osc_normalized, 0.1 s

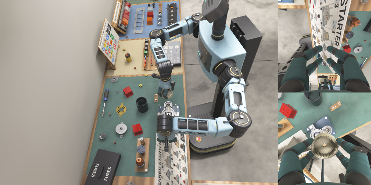R 375 104 1033, 1 0 -100, -70 -71 -1, 53, tips 19 -35 130, 19 35 131, -19 35 131, -19 -35 131. L 451 414 1085, -5 -17 -98, 97 -25 0, 10, tips 18 13 131, 19 -13 131, -19 -13 131, -19 13 131. Base. Camera 516 878 2124, 2 -60 -80, -97 18 -16

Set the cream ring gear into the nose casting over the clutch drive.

[-0.003, 0.000, 0.001, 0.000, 0.000, 0.000, 0.32, 0.000, 0.000, 0.000, 0.000, 0.000, 0.000, 0.000, 0.000, 0.000, 0.000, 0.000, 0.000, 0.000, 0.000, 0.000, 0.000, 0.000, 0.000, 0.83, 0.000, 0.000, 0.000, 0.000, 0.000, 0.000, 0.000, 0.000, 0.000, 0.000, 0.000, 0.000, 0.019, 0.085, 0.001]
